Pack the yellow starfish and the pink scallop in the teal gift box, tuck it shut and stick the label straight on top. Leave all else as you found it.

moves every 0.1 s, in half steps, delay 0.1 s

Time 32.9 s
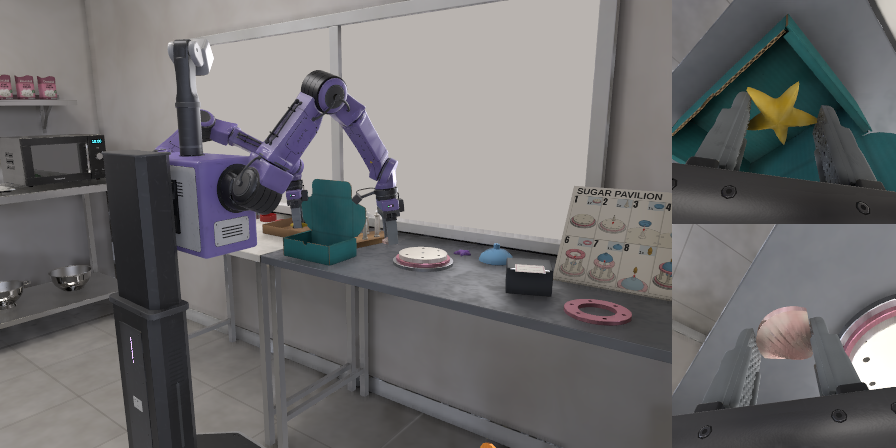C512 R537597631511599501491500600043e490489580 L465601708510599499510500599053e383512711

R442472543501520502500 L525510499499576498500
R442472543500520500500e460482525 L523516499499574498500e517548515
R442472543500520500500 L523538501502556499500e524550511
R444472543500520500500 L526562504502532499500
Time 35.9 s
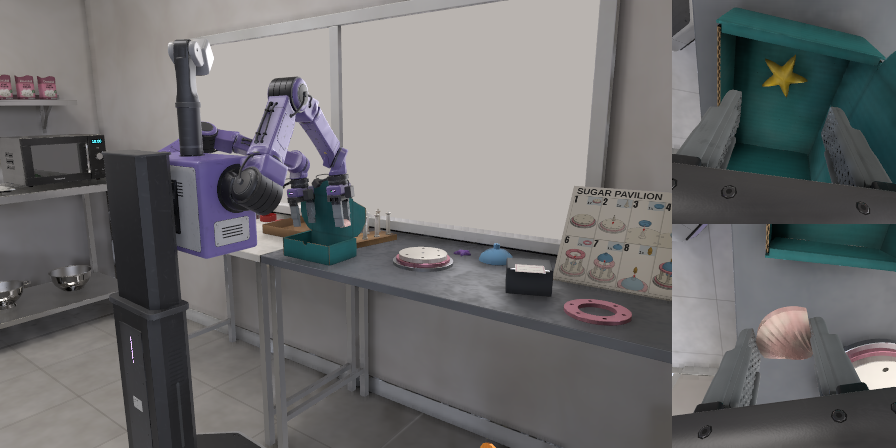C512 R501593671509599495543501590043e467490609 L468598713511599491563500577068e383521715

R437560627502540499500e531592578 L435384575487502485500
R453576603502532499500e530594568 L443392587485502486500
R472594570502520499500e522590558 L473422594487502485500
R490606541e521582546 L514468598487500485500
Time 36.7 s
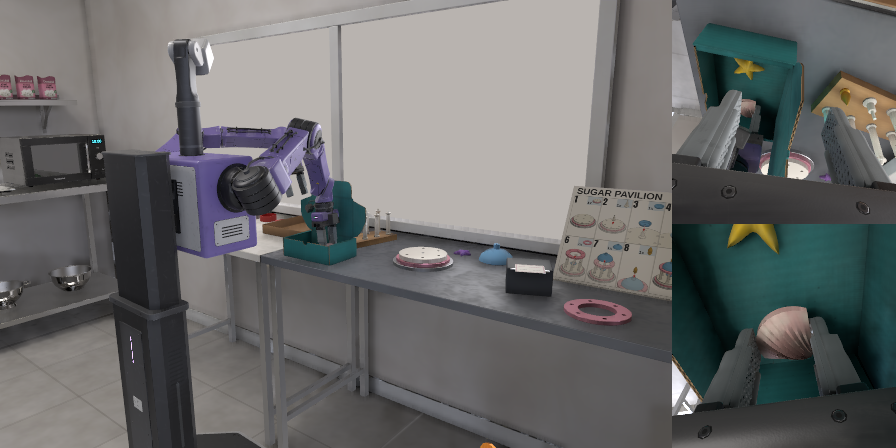C512 R491621695508599493564501577043e475518630 L463578739526594477564501577068e370523720

R500532500
R499518498502500499500
hold
hold
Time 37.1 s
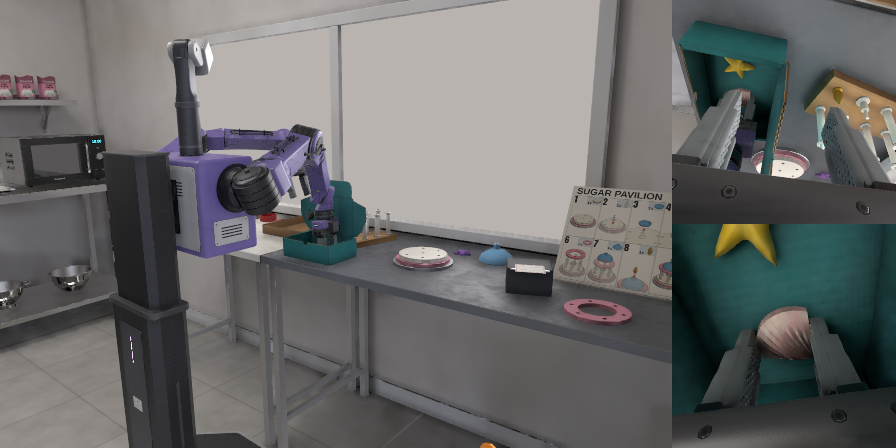C512 R491626695508599493564500577043e476523631 L465579741527593477564500577068e373525720

hold
hold
R500500500500500500515 L500498500500500500460
L500498500500500500460
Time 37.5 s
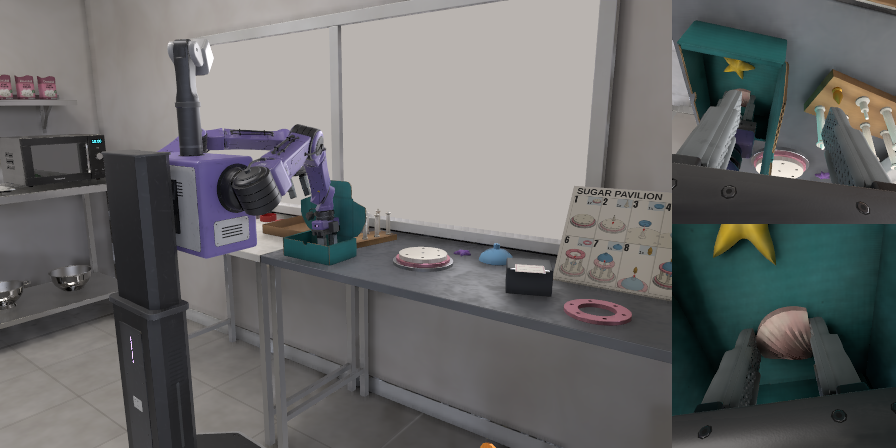C512 R491626695508599494564500577044e476523631 L465579741527593477564500577068e373525720

L500498500500500500469
L500500500
R499496498
R499480498
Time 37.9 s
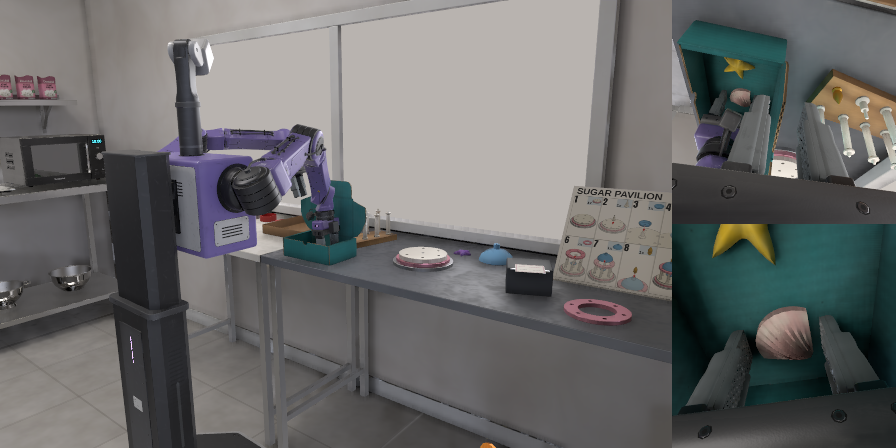C512 R491626695508599494564500577058e476523631 L465579741527593477564500577026e373525720

R499460498
R497436497
R496416495
R497396490501500504500e503436463
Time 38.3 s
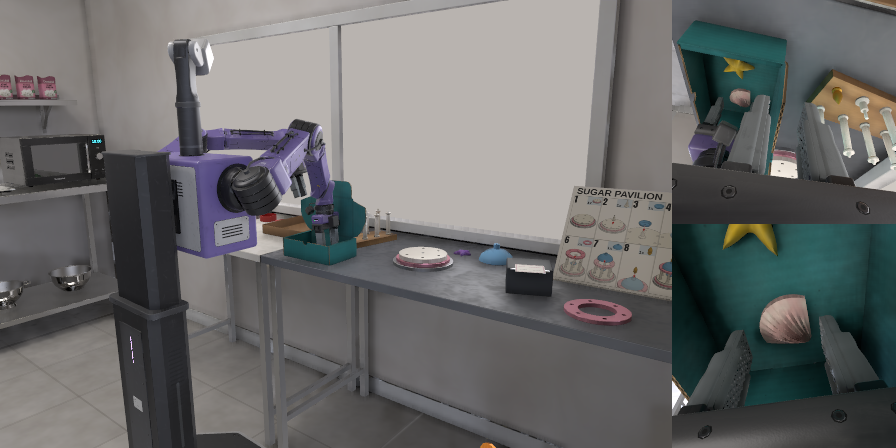C512 R491619695508599494564500577058e476519630 L465579741527593477564500577026e373525720

R504380486507500508500e517428447
R520370483517500520500e546426420
R535364478527502533500e573434398
R547360477535500544500e593450381
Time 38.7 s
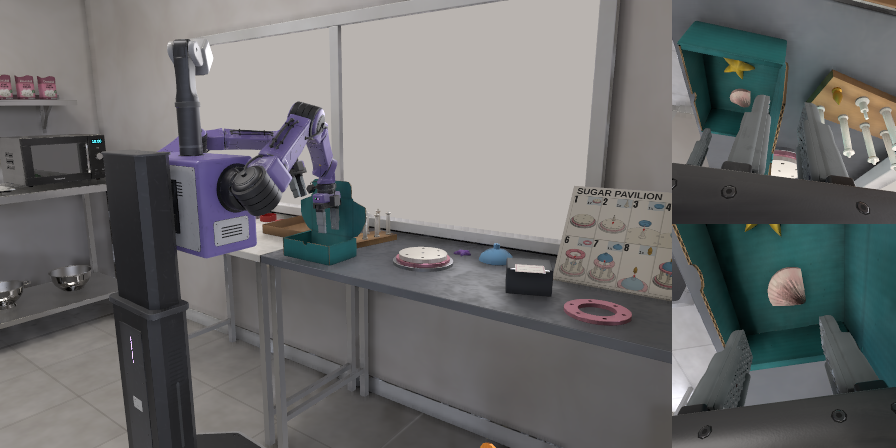C512 R492600693502600499564499577058e478507622 L465579741527593477564500577026e373525720

R555360474538500547500e595470374 L503502497
R557358474540500546500e589488378 L507514496
R557358476540500546500e582506386 L510528493
R555360476540500546500 L510536493
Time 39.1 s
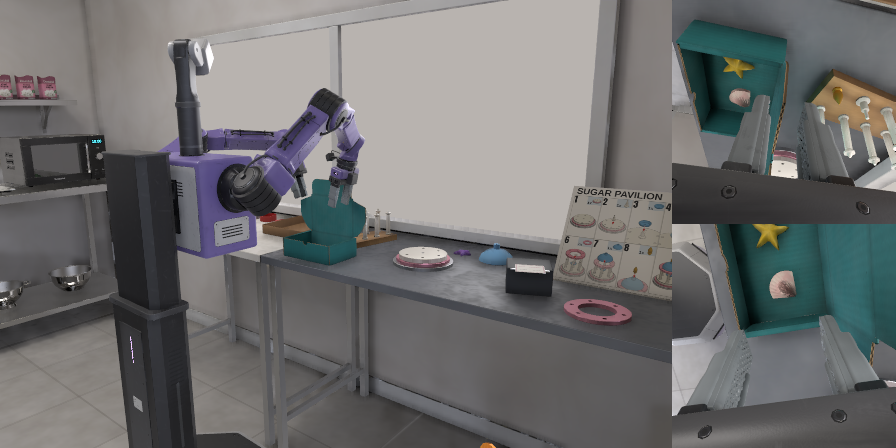C512 R500576689476595520564500577058e493500602 L466580741527593477564500577026e373525720

R555372481538500547500 L510538491
R551404501540500548500 L510536493
R546444525541500550500 L510534491
R536496554540500548500 L507526496
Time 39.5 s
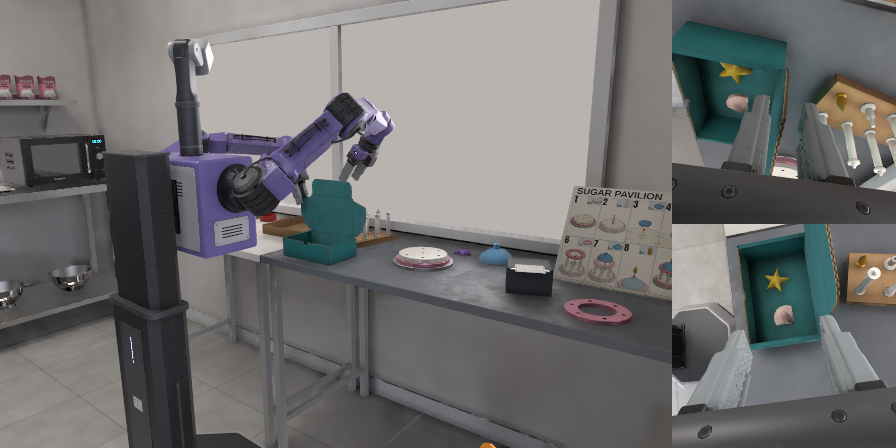C512 R509556687452578540564500577058e504504588 L467587739527593477564500577026e375527720

R528538569537500543500
R517556568530500535500 L502504499
R511552555523502526500
R504534534
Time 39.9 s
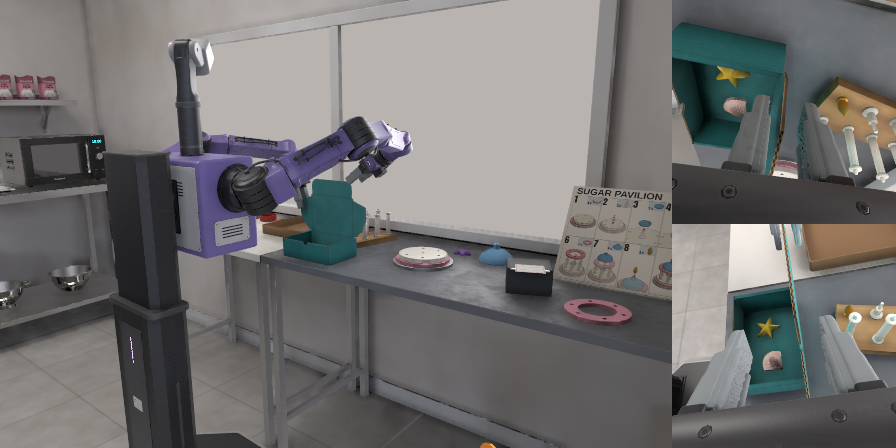C512 R514560697436556553564500577058e511518592 L468589739527593477564500577026e376528720

hold
hold
hold
hold
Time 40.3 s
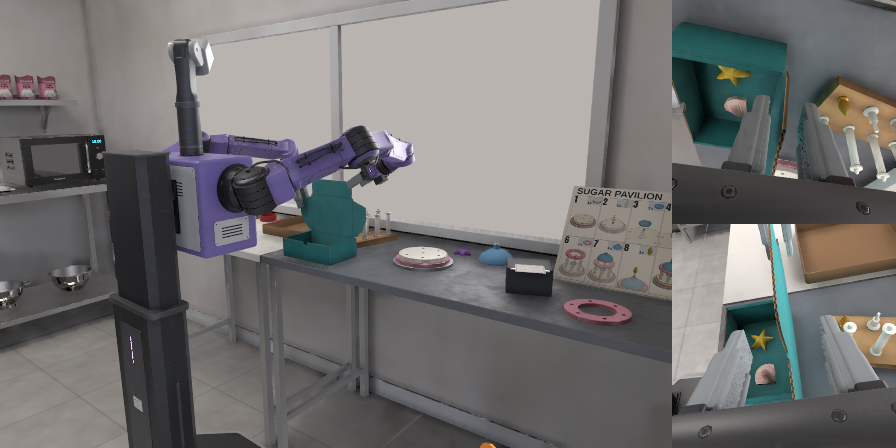C512 R514563700434550556564500576058e512524596 L468589739527593477564500577026e376528720

R487510511500500500472 L500500500500500500481
R475518520
R465524528 L500500500500502500500
R465524530
R469524527
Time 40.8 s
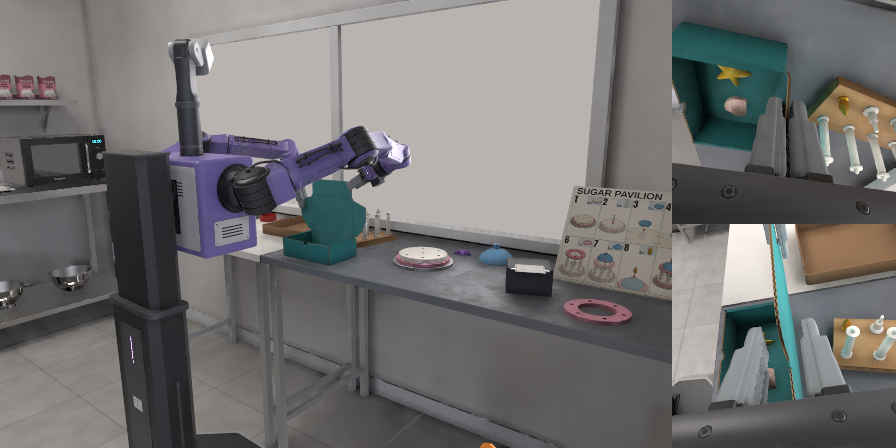C512 R511566703434550556564500577030e512525597 L468589739527593477564500577007e376528720

R472522524 L500500500500500500497
R480516517
hold
hold
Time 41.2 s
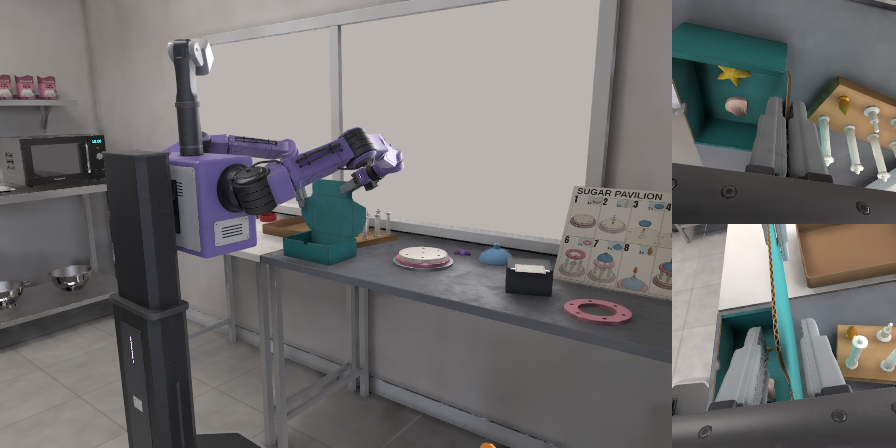C512 R506569707434550556564500577030e511526600 L468589739527593477564500576006e376528720

hold
hold
R499498498500500500477
hold
hold
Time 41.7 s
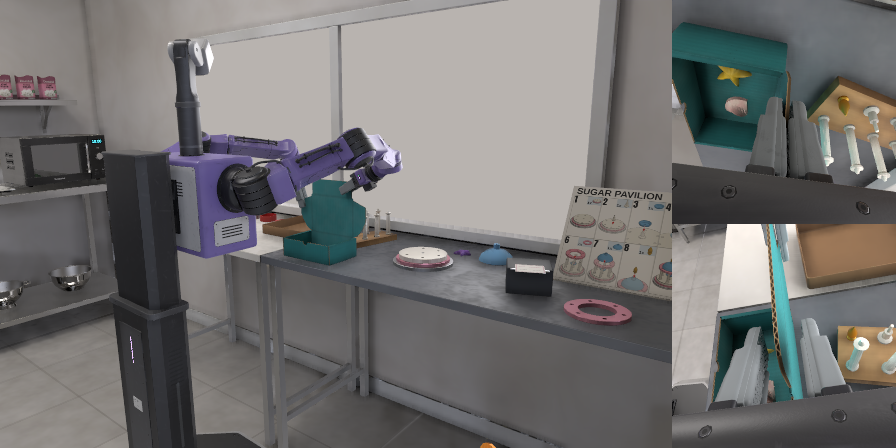C512 R505570707434550556564500577018e511526600 L468589739527593477564500576006e376528720

R500500500500500500497
hold
hold
R499500498507500496500
R497500497519500486500
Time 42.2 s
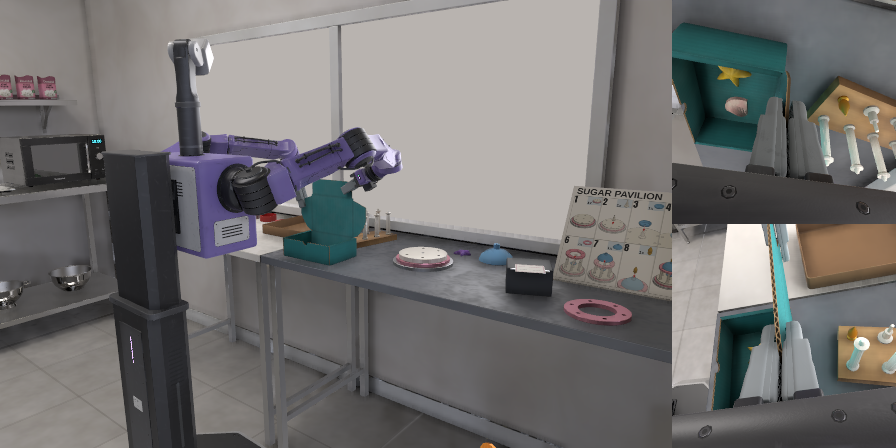C512 R505570707434550556564500576006e511526600 L468589739527593477564500576006e376528720

R493502492535500470500
R490504488551500457500e526490423
R489506485566500444500e533506404
R486510483576498434500e538534400
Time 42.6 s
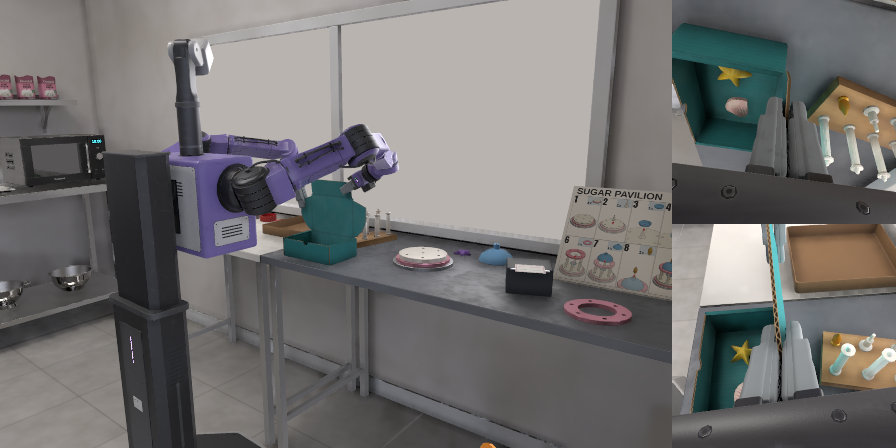C512 R504570706441549564563479574006e513523593 L468589739527593477565500576006e376528720

R489514485581498431500
R487518485583498430500
R488520489581498431500
R491522490581498431500
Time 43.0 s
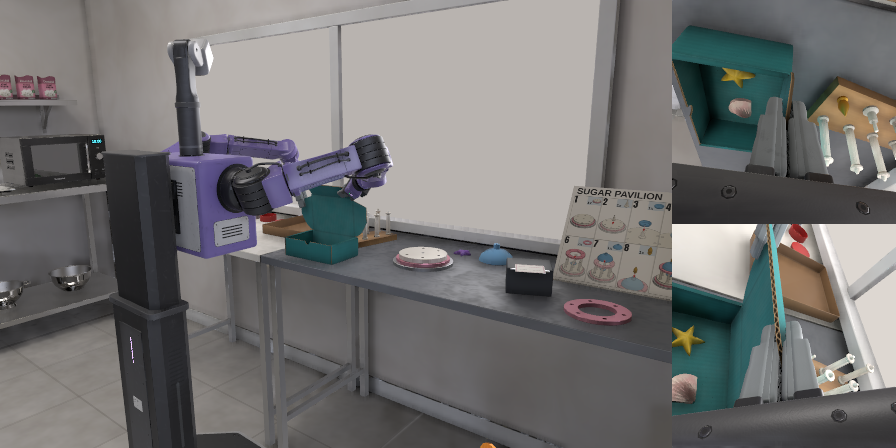C512 R502571704457535583545428553007e519531577 L468589739527594478565499576006e375528720

R494522494579498431500e502676453
R496524495581498431500e485678465
R499524496580498433500e468670485
R500524500574500437500
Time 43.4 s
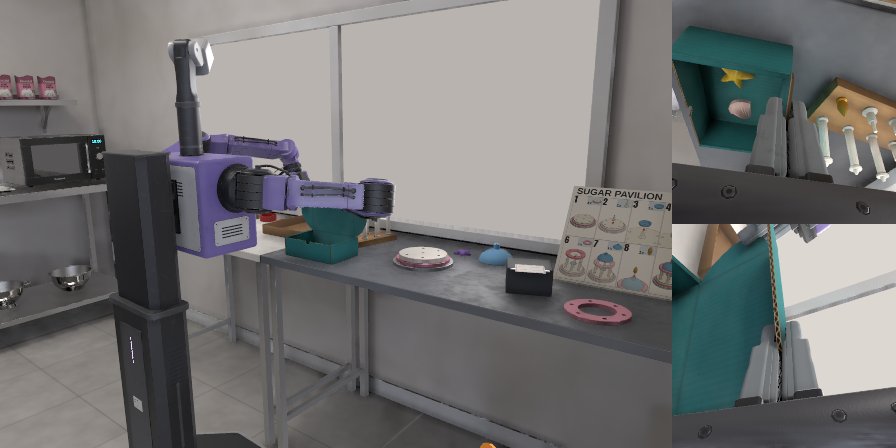C512 R501575703466509593510401513007e521557568 L468589739527594478565499576006e375528720

R501520502565500446500
R503516501548500460500
R501510502525500480500
R498500501495498506500
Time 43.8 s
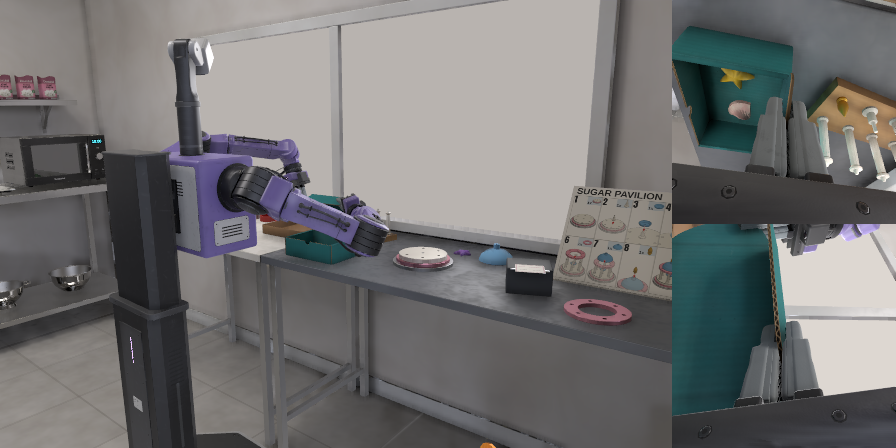C512 R502578703464484592478406475006e515579569 L468589739527594478564500576006e376528720

R496492499466498532500
R496484499442498550500
R496480499431498560500
R498478501424498566500e536336508
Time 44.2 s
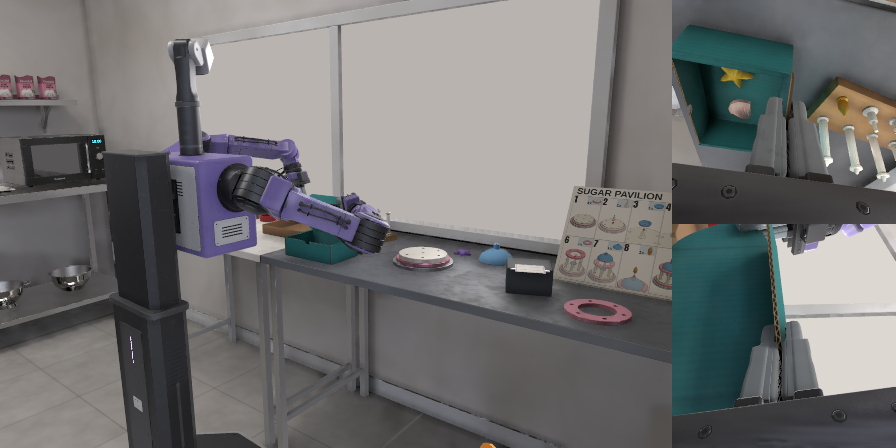C512 R501577703466491593489402486007e517573568 L468589739527593477564500576006e375528720

R501480502427500563500e521340521 Le504500499
R503486501449500543500e508384518
R503494501472500524500
hold
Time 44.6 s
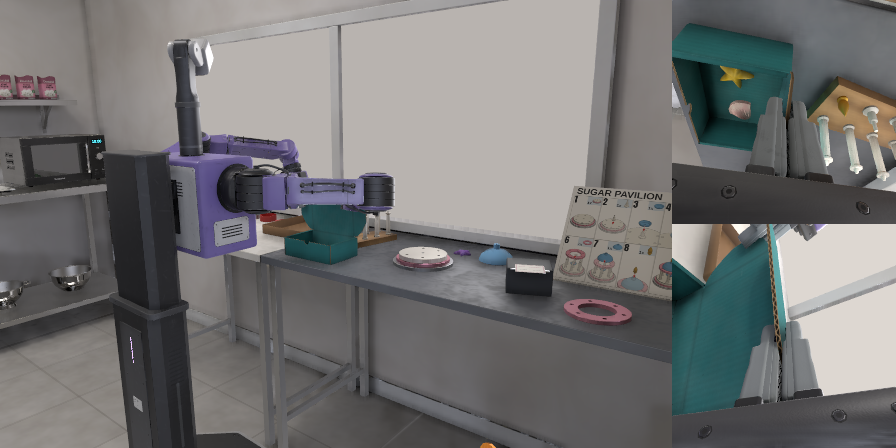C512 R501574703464517592522406526006e522548570 L468589739528593477564500576006e375528720

hold
hold
R501500502500500500520
hold
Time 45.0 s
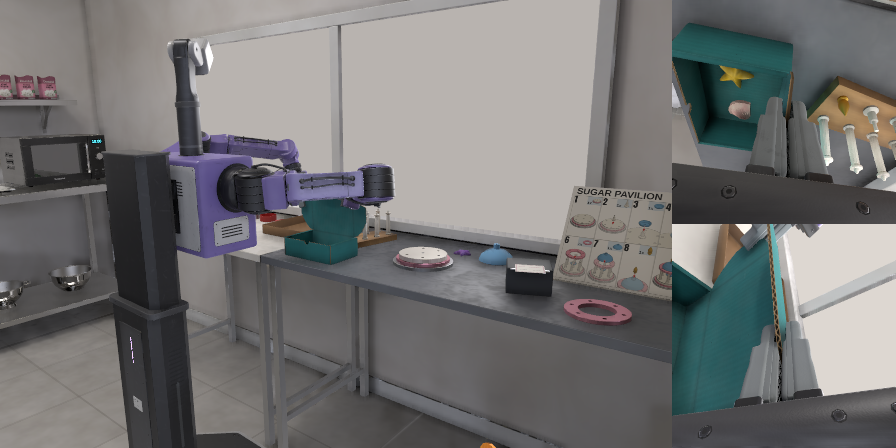C512 R502573703464520591525408530006e522545570 L468589739528593477564500577006e376528720

hold
hold
hold
R504496486
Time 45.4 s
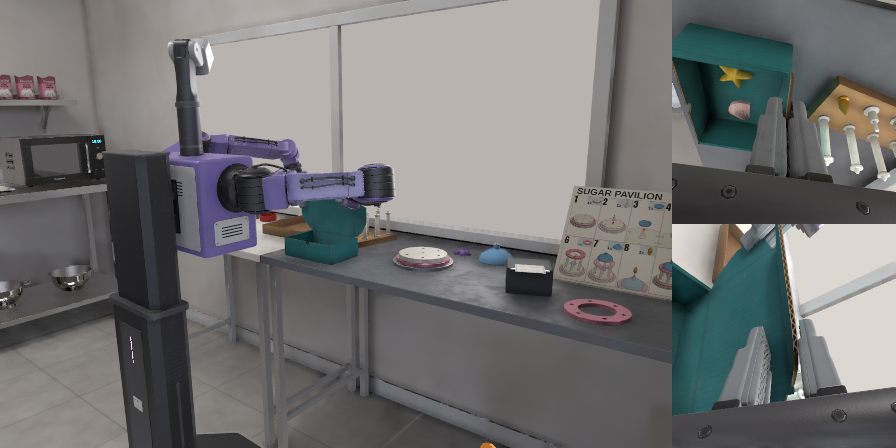C512 R502574703464520591526408530026e522545571 L468589739527593477564500576006e376528720

R514490464497500503500
R524484444496498501500
R532480433496492499500
R529478440499478484500
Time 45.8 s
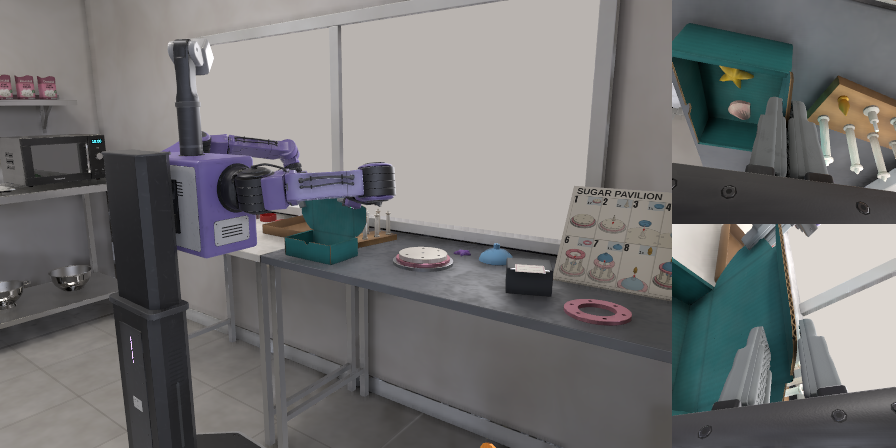C512 R504572698463520591526409531026e522544566 L468589739527593477564500576006e376528720

R525482454505460463500
R521486468509444443500
R520490477513436433500
R521492481514432431500
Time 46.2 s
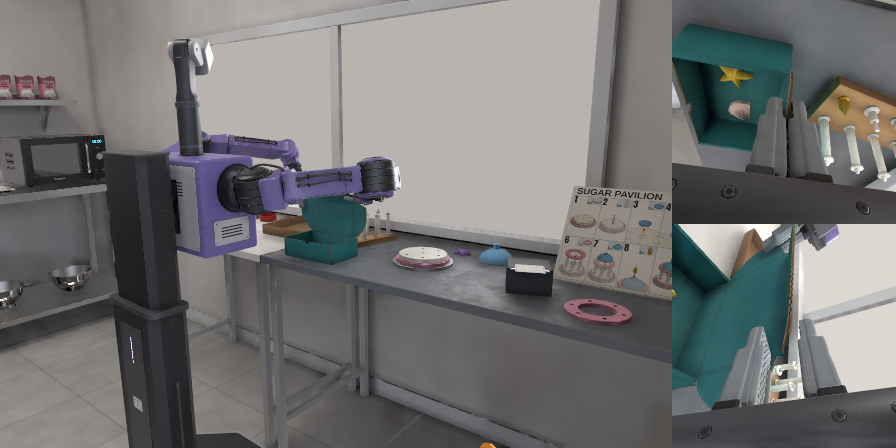C512 R508569690452526584505405532026e521540562 L468589739527593477564500576006e376528720

R522494483516432432500
R522498485516432432500
R522504489516434432500
R523508493514434431500
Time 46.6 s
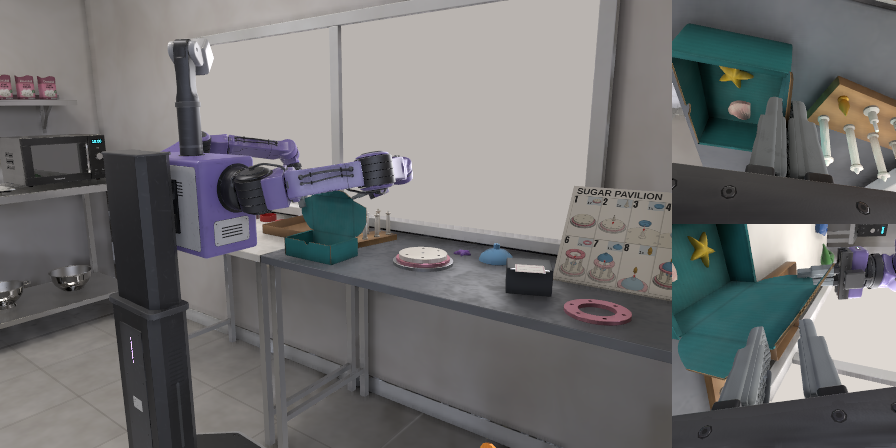C512 R512568687436541564458411515026e521537572 L468589739527593477564500576006e376528720

R522514497514434431500
R522518504514434431500e484490576
R521524508514434431500e481490573
R521528514514434433500
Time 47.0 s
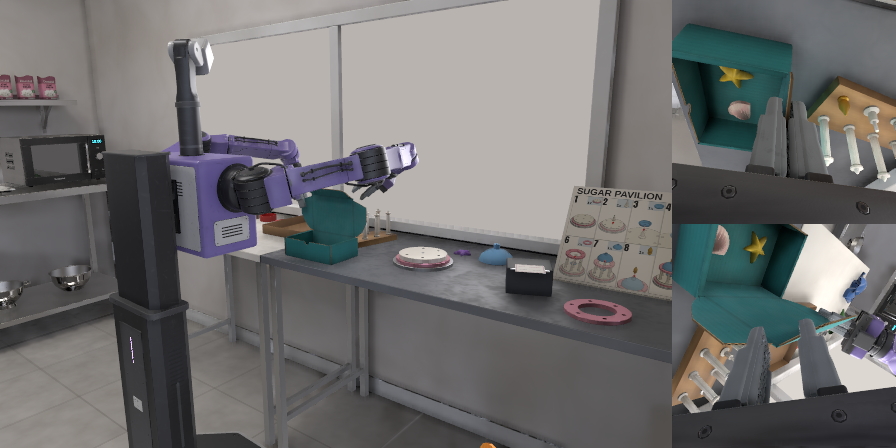C512 R516570686436563544426435485026e519534585 L468589739527593477564500576006e376528720

R522530518514434433500
R523530520516434432500
R523530520516434430500
R521530519514442437500
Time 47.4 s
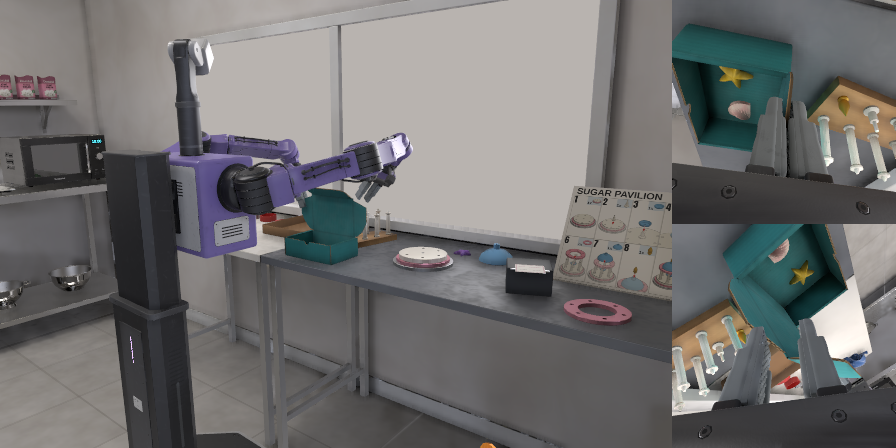C512 R520575689450582529420469449026e515533596 L468589739527593477564500576006e376528720

R514532519511452448500
R505538517508468466500
R497544518
R490548516502494493500
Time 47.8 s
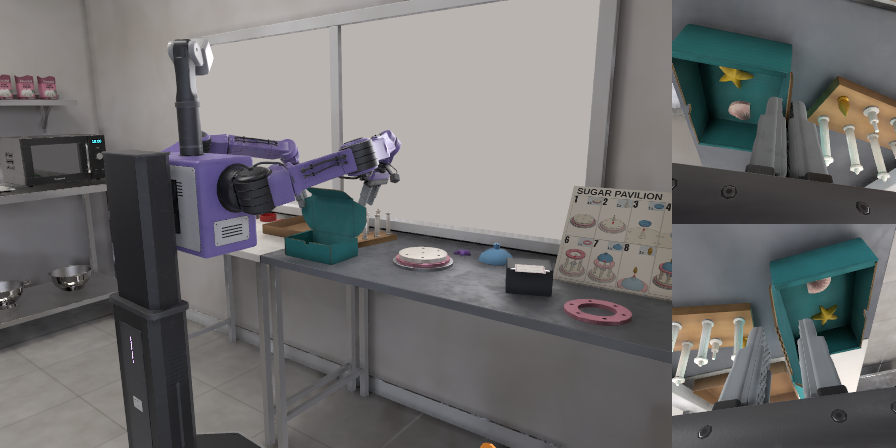C512 R523580692470593523434497425026e513531600 L468589739527593477564500576006e376528720

R487548512e502524508
R488538510
R493522504
hold
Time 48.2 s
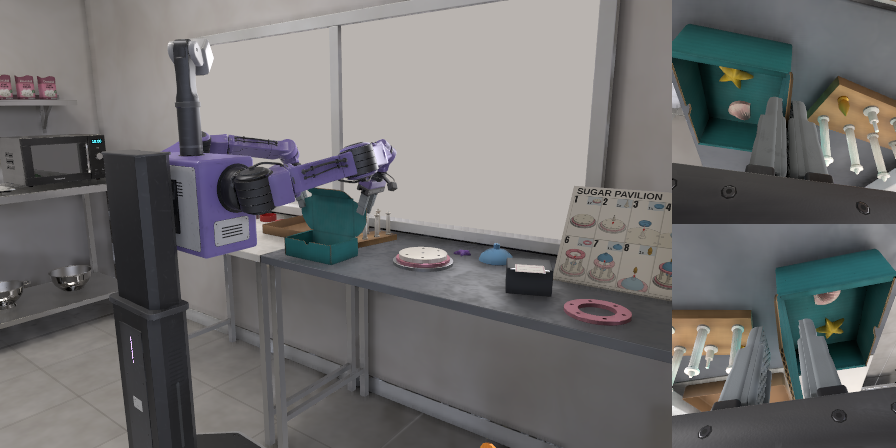C512 R521588694472593523436500423026e513535601 L468589739527593477564500576006e376528720

hold
hold
R500500500500500500480
hold
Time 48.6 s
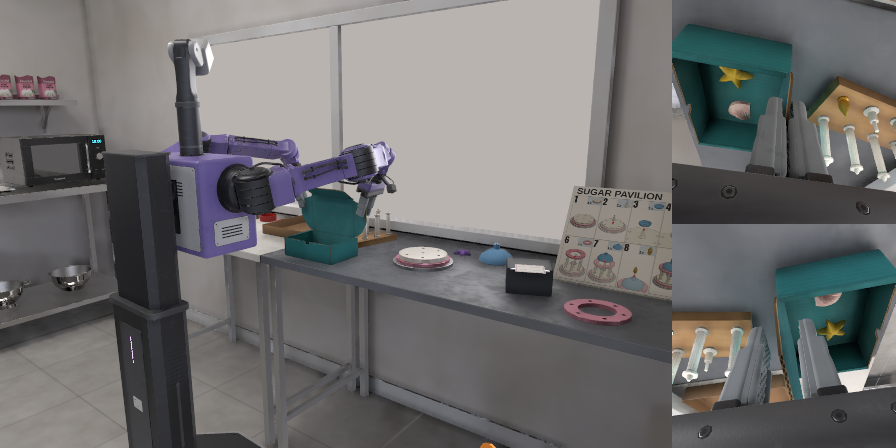C512 R520589695473593523436500423026e513535601 L468589739527593477564500576006e376528720

hold
hold
hold
R500500500500500500497
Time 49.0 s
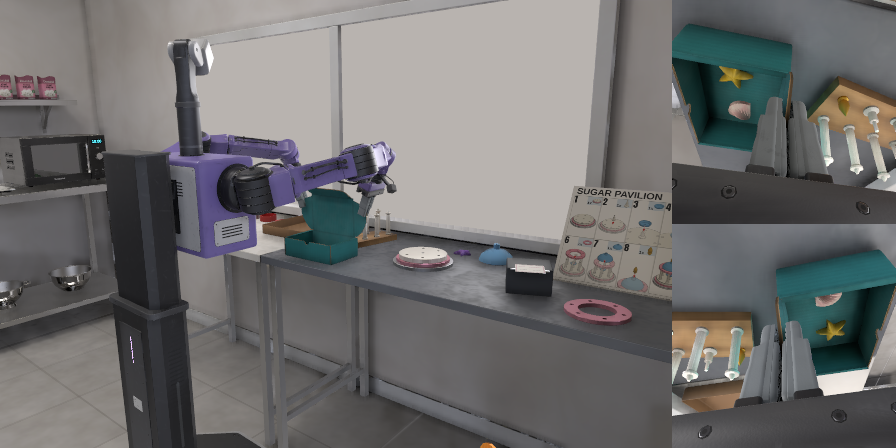C512 R521589695473593523436500423007e513535601 L468589739527593477564500576006e376528720

R497500499500504500505 L499500498500496500500
R494500495500522500500 L496500493500478500500
R489500491500544500500 L491500486500458500500e463482503
R481500485500568500500 L489500478500432500500e449466499
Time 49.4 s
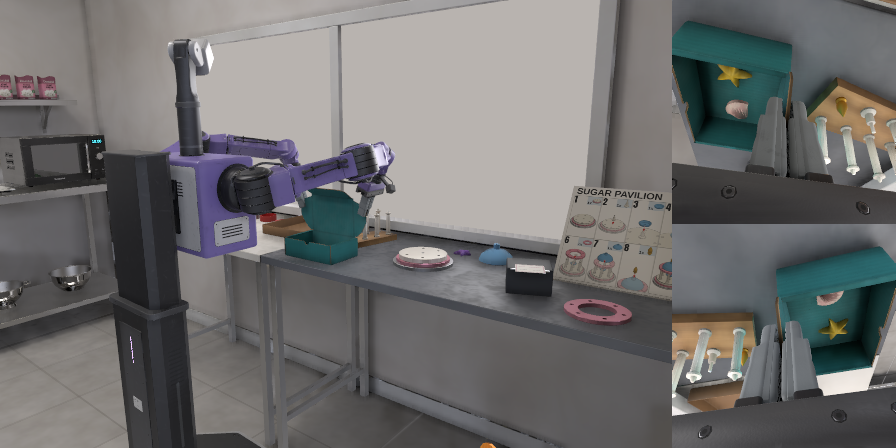C512 R520589694474593525431500428006e513535600 L468589738529593479560500580006e375528720

R472500484500588500500 L487500471500412500500e451452492
R466500485500602500500 L491500465500398500500
R459500490501608502500e486432469 L496500459499390498500
R456500493504610501500e473422488 L501500456501390496500
